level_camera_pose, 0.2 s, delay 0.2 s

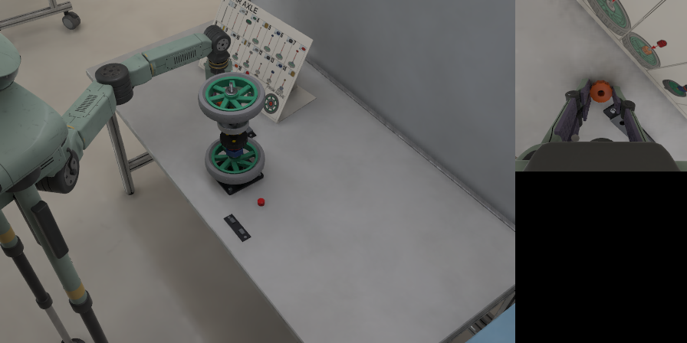R -131 1313 1501, 0 100 0, 99 0 -10, 36. Base. Camera 1334, 0 75 66, 100 0 0
R467828625500600500599500490036 B500500500

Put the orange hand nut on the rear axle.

R467824625500600500600500491027
